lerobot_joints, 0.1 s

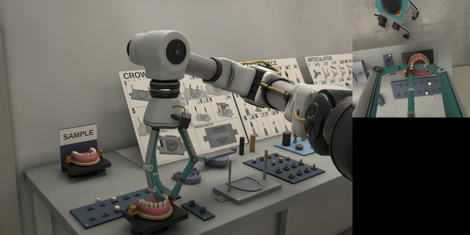R joints 14 88 15 124 -80 105 -140, 366 -358 69, 0 4 -100, 100 -8 0, 23, tips 0 -18 200, 15 9 200, -17 9 199. Torso joints 213. Base. Camera 390 366 417, -6 -97 -25, -100 6 1
{"j1.pos": 13.7, "j2.pos": 88.1, "j3.pos": 15.0, "j4.pos": 124.0, "j5.pos": -79.7, "j6.pos": 105.0, "j7.pos": -139.7, "grip.pos": 13, "thumb_x.pos": 0.0, "thumb_y.pos": -17.7, "thumb_z.pos": 199.9, "index_x.pos": 14.9, "index_y.pos": 8.7, "index_z.pos": 199.8, "middle_x.pos": -16.7, "middle_y.pos": 9.2, "middle_z.pos": 199.2, "t1.pos": 213.2, "forward.pos": 0.0, "left.pos": 0.0, "turn_left.pos": 0.0}

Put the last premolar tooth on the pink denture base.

{"j1.pos": 14.2, "j2.pos": 89.5, "j3.pos": 15.2, "j4.pos": 123.7, "j5.pos": -78.1, "j6.pos": 104.8, "j7.pos": -139.7, "grip.pos": 13, "thumb_x.pos": 0.0, "thumb_y.pos": -17.9, "thumb_z.pos": 199.8, "index_x.pos": 15.0, "index_y.pos": 9.0, "index_z.pos": 200.1, "middle_x.pos": -16.7, "middle_y.pos": 10.2, "middle_z.pos": 200.2, "t1.pos": 213.2, "forward.pos": 0.0, "left.pos": -0.1, "turn_left.pos": 0.0}
